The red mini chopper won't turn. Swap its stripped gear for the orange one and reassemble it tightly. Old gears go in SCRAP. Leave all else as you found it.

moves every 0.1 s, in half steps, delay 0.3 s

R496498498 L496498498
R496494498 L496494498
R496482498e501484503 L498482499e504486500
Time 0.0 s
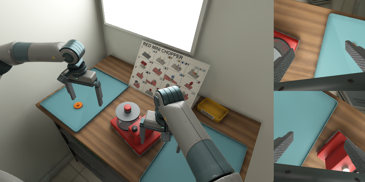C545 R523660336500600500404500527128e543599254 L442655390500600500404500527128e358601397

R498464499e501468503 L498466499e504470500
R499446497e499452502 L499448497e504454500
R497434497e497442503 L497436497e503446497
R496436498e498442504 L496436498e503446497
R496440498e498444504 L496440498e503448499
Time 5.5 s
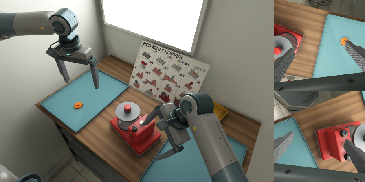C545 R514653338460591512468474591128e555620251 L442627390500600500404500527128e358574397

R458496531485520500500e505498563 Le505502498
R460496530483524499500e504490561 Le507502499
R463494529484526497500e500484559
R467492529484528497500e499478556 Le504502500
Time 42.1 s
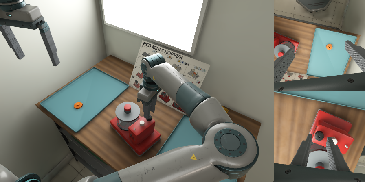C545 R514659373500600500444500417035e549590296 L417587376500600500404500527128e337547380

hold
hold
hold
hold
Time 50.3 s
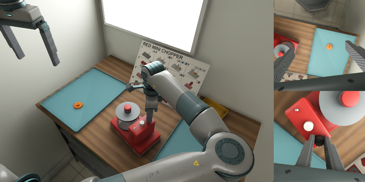C545 R514665373500600500493500600024e552601297 L417587376500600500404500527128e337547380

R498496499501354498500e500506504
R498496499502354501500
R498496499502372501500
R498496499502416501500
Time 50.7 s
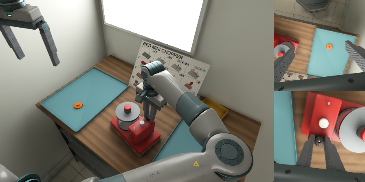C545 R514665373500600500421500562024e552603297 L417587376500600500404500527128e337547380

R498496499502458501500
hold
hold
hold
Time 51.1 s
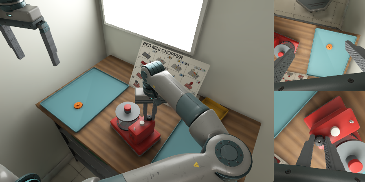C545 R515665373500600500400500493024e552604297 L417587376500600500404500527128e337547380

R498496499500500500510
R498496499500500500509
R496498498500504500500
R496498498500538500500
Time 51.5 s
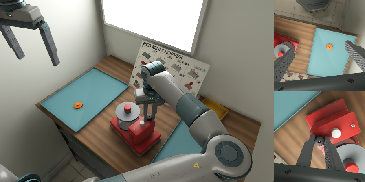C545 R515665373500600500401500487024e552604297 L417587376500600500404500527128e337547380

R496498498500582500500e499494502
R496498498500620500500
R496498498500638500500e497488501
R496498498500644500500
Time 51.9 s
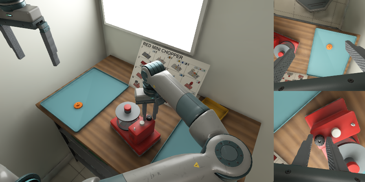C545 R515665373500600500400500492033e552604297 L417587376500600500404500527128e337547380

R498496499500644500500
R498496499500644500500e497490501
R499496497500646500500
R497498497500646500500
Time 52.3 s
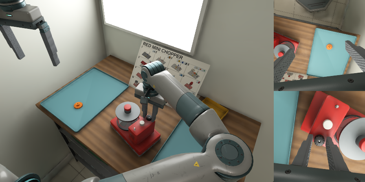C545 R514665373500600500414500552033e552603297 L417587376500600500404500527128e336547380

R497498497500646500500e497490501
R496498498500644500500
R498496499500644500500
R496498498500646500500e497488503
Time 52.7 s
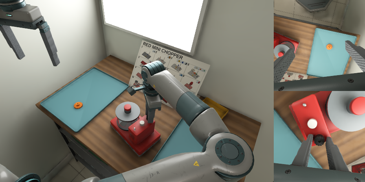C545 R515665373500600500491500600033e552601297 L417587376500600500404500527128e337547380

R498498499500646500500
R496498498500646500500
R498498499500644500500e497488503
R498498499500644500500
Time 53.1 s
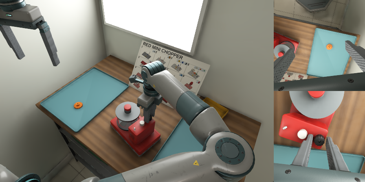C545 R515665373500600500568500573033e552600297 L417587376500600500404500527128e337547380

R498496499500646500500
R496496498500646500500
R497498497498646499500e497488503
R497498497498644499500
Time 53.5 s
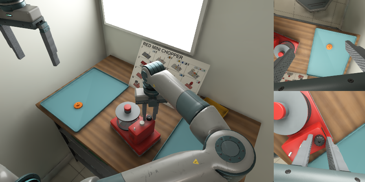C545 R515665373500600500600500499033e551598296 L417587376500600500404500527128e337547380

R498498499498644499500
R498496499500646500500e495484502
R498498499501646498500
R496496498501646498500
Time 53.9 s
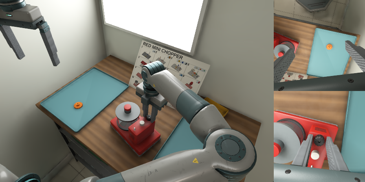C545 R515665373500600500566500425033e551596296 L417587376500600500404500527128e336547380

R496496498500642500500e494484504
R496498498500608500500
R498498499500562500500
hold
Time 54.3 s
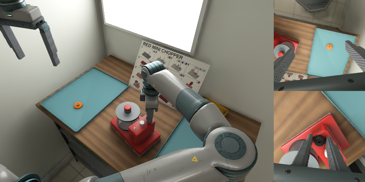C545 R515665373500600500488500401033e550594296 L417587376500600500404500527128e337547380

R499498497500506500481
hold
hold
hold
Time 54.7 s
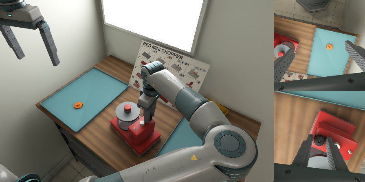C545 R515665373500600500444500417033e550592296 L417587376500600500404500527128e337547380

R496496498500496500500
R496496498500462500500
R496496498500418500500
R496496498500380500500
R496496498500362500500e502510505
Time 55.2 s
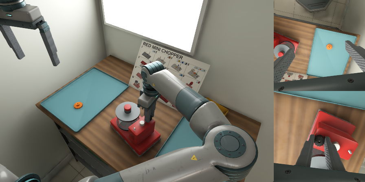C545 R515665373500600500443500418025e550592296 L417587376500600500404500527128e337547380

R496496498500356500500
R496496498500356500500
R496496498500356500500e502512505
R496496498500354500500
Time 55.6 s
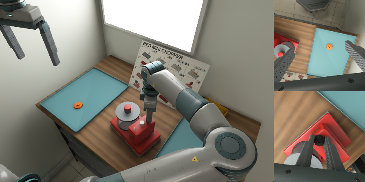C545 R515665373500600500487500401025e550594296 L417587376500600500404500527128e337547380

R496496498500354500500
R497496497500354500500e503512503
R497496497500356500500
R497496497500354500500e501506503
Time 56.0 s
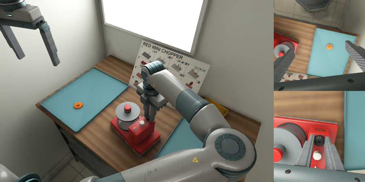C545 R515665373500600500572500430025e551596296 L417587376500600500404500527128e336547380

R499496497500354500500
R499496497500354500500
R499496497500356500500e501508503
R498496499500356500500
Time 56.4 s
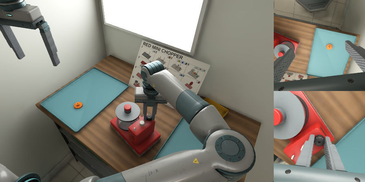C545 R514665373500600500600500507025e551598297 L417587376500600500404500527128e336547380

R498496499500354500500
R498496499500354500500e503512503
R498496499500354500500
R499496497500356500500e501508503
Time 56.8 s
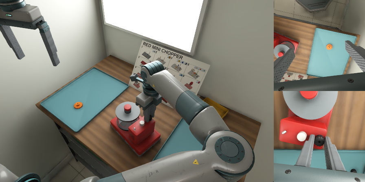C545 R514665373500600500562500579025e552600297 L417587376500600500404500527128e336547380

R499496497500356500500
R498496499500354500500e501508503
R498496499500354500500
R498496499500354500500e500506504
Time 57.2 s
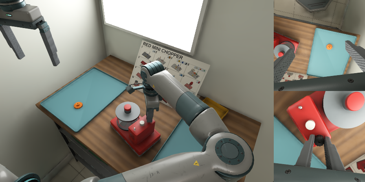C545 R514665373500600500483500598025e552602297 L417587376500600500404500527128e336547380

R498496499500354500500
R498496499500358500500
R498496499500392500500e499506506
R498496499500438500500
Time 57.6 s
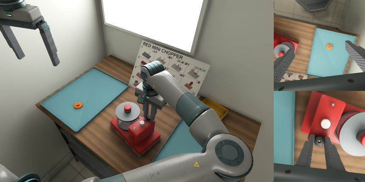C545 R514665373500600500415500553025e552603297 L417587376500600500404500527128e337547380

hold
hold
hold
hold
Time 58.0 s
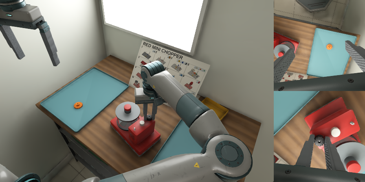C545 R515665373500600500401500490025e552604297 L417587376500600500404500527128e337547380

R498496499500500500510
R498496499500500500508
hold
hold
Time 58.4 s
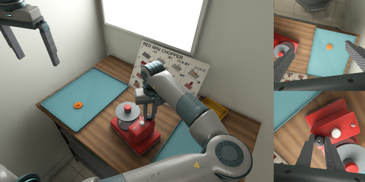C545 R515665373500600500401500487025e552604297 L417587376500600500404500527128e337547380

R496496498500518500500
R496496498500558500500
R496498498500598500500e497490501
R496498498500626500500
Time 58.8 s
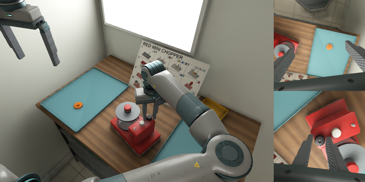C545 R515665373500600500401500487033e552604297 L417587376500600500404500527128e336547380

R497498497500636500500
R497498497500638500500
R499498497500638500500e497490501
R498498499500640500500
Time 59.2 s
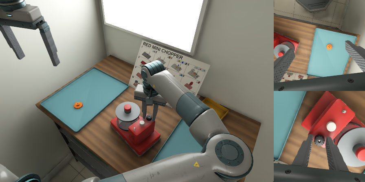C545 R514665373500600500408500540033e552603297 L417587376500600500404500527128e336547380

R498496499500640500500
R496496498500640500500
R496496498500638500500e497488501
R496498498500638500500
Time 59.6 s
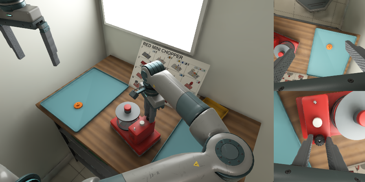C545 R515665373500600500465500594033e552602297 L417587376500600500404500527128e337547380

R498498499500638500500
R498498499500640500500
R498498499500640500500e497488501
R496498498500640500500
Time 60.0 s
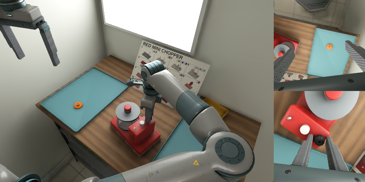C545 R514665373500600500534500594033e552600297 L417587376500600500404500527128e337547380

R496496498501638498500
R497496497501638498500
R499496497500638500500e497490501
R498498499500640500500
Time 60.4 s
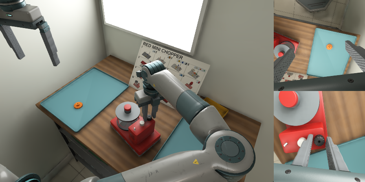C545 R515665373500600500591500541033e551598297 L417587376500600500404500527128e337547380

R498498499500640500500
R496498498500640500500e497488503
R496498498500640500500
R496496498500638500500
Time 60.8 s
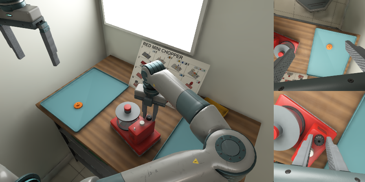C545 R515665373500600500589500454033e551597296 L417587376500600500404500527128e337547380

R497498497500622500500e494486504
R498498499500582500500
hold
hold
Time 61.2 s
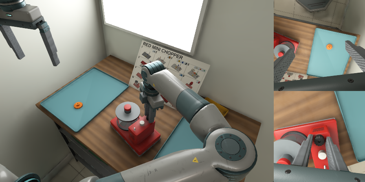C545 R514665373500600500529500404033e551595296 L417587376500600500404500527128e336547380

R498498499498502499482
hold
hold
hold
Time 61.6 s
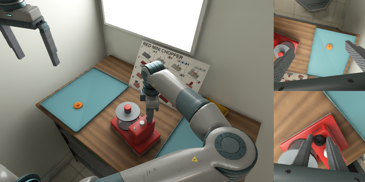C545 R515665373500600500502500400033e550594296 L417587376500600500404500527128e337547380

R497496497
hold
hold
hold
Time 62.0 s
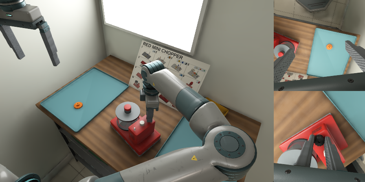C545 R515665373500600500503500400025e550594296 L417587376500600500404500527128e337547380

R496496498503484499500
R496496498502440501500
R496496498500398500500
R496496498500368500500e503512503
R496496498502358501500
R496496498502356501500
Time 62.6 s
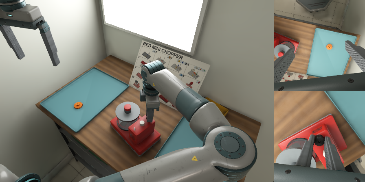C545 R515665373500600500513500401024e550594296 L417587376500600500404500527128e337547380

R497496497500356500500e503512503
R497496497500356500500
R497496497500354500500e501506503
R497496497500354500500
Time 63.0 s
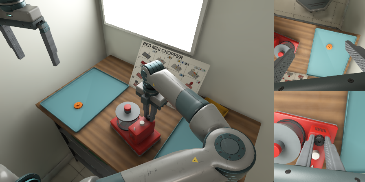C545 R515665373500600500579500439024e551596297 L417587376500600500404500527128e336547380

R497496497500354500500
R497496497499354502500e501508503
R499496497499356502500
R499496497500356500500
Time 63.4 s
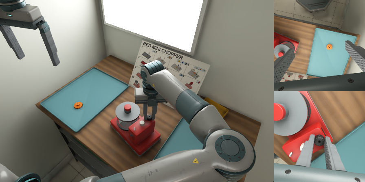C545 R514665373501600500598499518024e551598297 L417587376500600500404500527128e336547380

R499496497500356500500
R499496497500354500500e500506504
R499496497500354500500
R499496497500354500500
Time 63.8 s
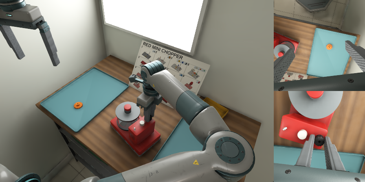C545 R514665373500600500553500585024e552600297 L417587376500600500404500527128e336547380

R498496499500354500500
R498496499500354500500e499506506
R498496499500356500500
R498496499500356500500
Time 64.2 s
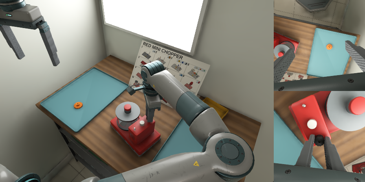C545 R514665373500600500472500596024e552601297 L417587376500600500404500527128e337547380

R498496499500364500500
R498496499500384500500e500506504
R497494497500414500500
R496492498501450498500
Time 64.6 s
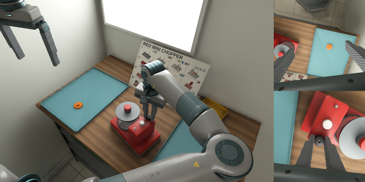C545 R514665373500600500415500553024e552603297 L417587376500600500404500527128e337547380

R496488498
hold
hold
hold
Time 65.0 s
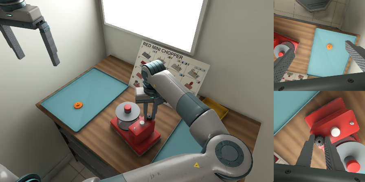C545 R515664373500600500401500490024e552604297 L417587376500600500404500527128e337547380

hold
R499474497
R501452498500502500500
R514446502500512500500
R534460507500524500500
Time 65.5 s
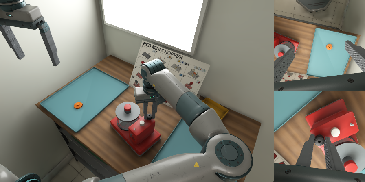C545 R514663373500600500401500487024e552603297 L417587376500600500404500527128e337547380

R564496513500544500500
R589528518500560500500e507512485
R605554520500570500500
R610564523501572498500
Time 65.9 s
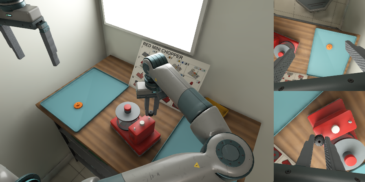C545 R517656374500600500400500492024e552601297 L417587376500600500404500527128e337547380

R610570523501572498500
R610572523501574498500
R610572523501574498500
R611574521501574498500
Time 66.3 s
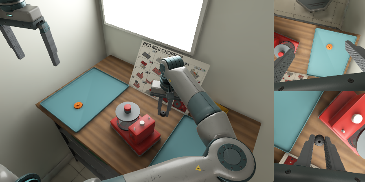C545 R533663377499600500404499529024e553604295 L417587376500600500404500527128e337547380

R608576522502572496500
R605578520502570496500e495524531
R590582518502560496500
R570582514501548498500
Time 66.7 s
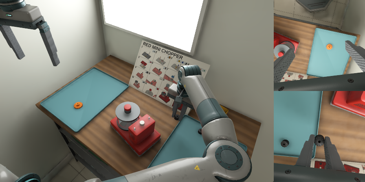C545 R552676381498600499424499566024e553609296 L417587376500600500404500527128e336547380

R542572508501530498500
R520556504
R505532502
R498514499
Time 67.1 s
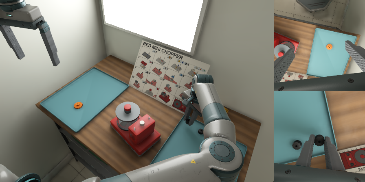C545 R568690384499600499452500588024e553614301 L417587376500600500404500527128e336547380

hold
hold
hold
R498498499500500500511
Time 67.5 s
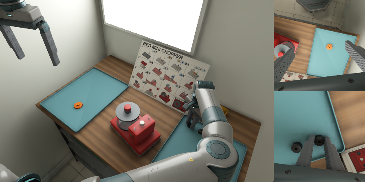C545 R571697385500600500458500591024e553617302 L417587376500600500404500527128e336547380

hold
hold
hold
R496482498
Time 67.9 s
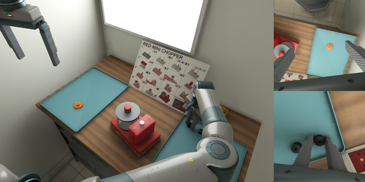C545 R570697385500600500458500591035e553617302 L417587376500600500404500527128e336547380

R496456498
R489428495501506498500
R475410491501514498500
R451410483500528500540
R421416476500542500540e503464473
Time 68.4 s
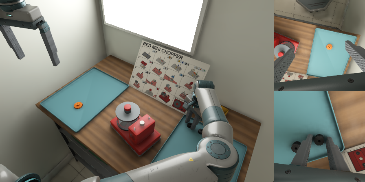C545 R570696385499600500458500591035e553616302 L417587376500600500404500527128e336547380

R398426468499556502540
R383434463497564501540
R377438461497568501540
R375440462499570502500
